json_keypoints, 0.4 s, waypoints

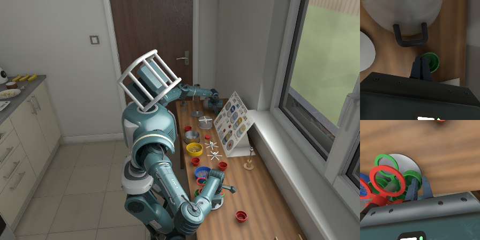R 313 -239 55, -1 12 -99, -1 -99 -12, 13. L 532 666 42, 22 29 -93, 93 -34 12, 3. Base. Camera 105 -1045 1057, 6 85 -53, 100 -9 -3
{"right": {"points": [313.9, -253.1, 174.3, 313.2, -222.3, 57.2, 312.9, -255.0, 53.2]}, "left": {"points": [505.5, 631.9, 153.7, 543.3, 662.2, 43.3, 521.5, 670.1, 40.5]}, "base": [0.0, 0.0, 0.000]}

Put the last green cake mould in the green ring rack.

{"right": {"points": [315.2, -255.6, 187.4, 314.6, -224.8, 70.2, 314.3, -257.5, 66.3]}, "left": {"points": [505.6, 631.1, 170.6, 541.8, 662.2, 60.1, 522.8, 669.0, 57.6]}, "base": [-0.1, 0.0, 0.000]}
